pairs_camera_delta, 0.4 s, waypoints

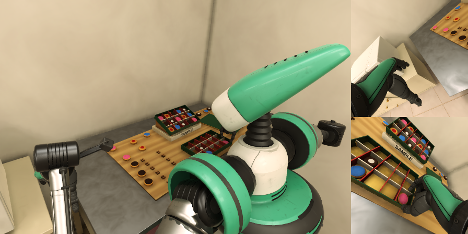R 299 122 1197, -6 89 46, -69 -37 62, 29, tips 15 16 124, 15 77 125, 7 43 74, -10 41 65, -22 40 59. L -286 202 544, -6 89 45, 65 38 -66, 96, tips 15 12 123, 21 -106 124, 4 -106 125, -13 -107 122, -28 -104 102. Base. Camera 689, 6 -89 -45

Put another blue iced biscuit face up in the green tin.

R: position x=-1 y=-25 z=-46 rotation rx=-2.7 ry=+4.1 rz=+4.8 grip=+2 thumb thumb_x=+0 thumb_y=-1 thumb_z=+0 index index_x=+0 index_y=+2 index_z=+0 middle middle_x=+0 middle_y=+0 middle_z=+0 ring ring_x=+0 ring_y=-1 ring_z=+1 little little_x=+1 little_y=-1 little_z=+1 | L: position x=+0 y=+0 z=+0 | base forward=+0 left=+0 turn_left=+0.0
